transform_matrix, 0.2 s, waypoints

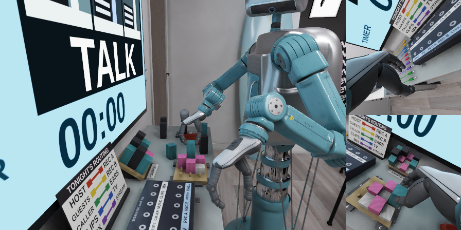R 385 100 114, -2 34 -94, 100 5 0, 30, tips 15 24 124, 21 69 125, 4 69 125. L 266 541 165, -14 32 -94, -92 -40 0, 58, tips 15 -10 124, 21 -83 125, 4 -84 125. Base. Camera 344 987 482, 13 -95 -27, -99 -13 -1
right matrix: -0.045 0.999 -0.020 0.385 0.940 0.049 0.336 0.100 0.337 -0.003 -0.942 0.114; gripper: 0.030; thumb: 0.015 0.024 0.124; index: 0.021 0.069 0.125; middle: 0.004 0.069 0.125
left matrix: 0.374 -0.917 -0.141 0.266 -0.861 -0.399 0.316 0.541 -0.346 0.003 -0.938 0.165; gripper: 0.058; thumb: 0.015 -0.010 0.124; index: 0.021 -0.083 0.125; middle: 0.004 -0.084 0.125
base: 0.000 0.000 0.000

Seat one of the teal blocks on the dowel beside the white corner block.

right matrix: -0.046 0.999 -0.020 0.384 0.940 0.050 0.337 0.102 0.338 -0.003 -0.941 0.105; gripper: 0.015; thumb: 0.018 0.052 0.114; index: 0.020 0.050 0.119; middle: 0.005 0.060 0.123
left matrix: 0.374 -0.917 -0.141 0.266 -0.861 -0.399 0.315 0.541 -0.345 0.003 -0.938 0.165; index: 0.021 -0.084 0.126
